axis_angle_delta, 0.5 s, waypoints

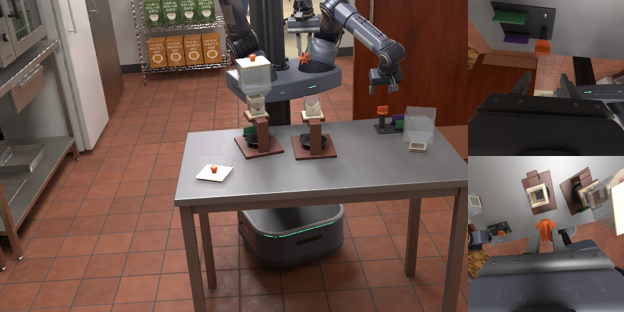R 452 -105 1161, 0 0 -100, -50 -87 0, 23. L 484 197 964, -56 20 -80, -34 -94 0, 60. Base. Camera 2163 -929 1701, -86 26 -44, 33 94 -8

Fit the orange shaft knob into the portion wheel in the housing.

right position: 6.3 -0.5 -8.8; rotation: -0.01 -0.05 1.00 9.9; gripper: 1.8
left position: -0.2 1.3 -3.0; rotation: 0.32 0.94 -0.08 5.3
base: 0.0 0.0 0.0
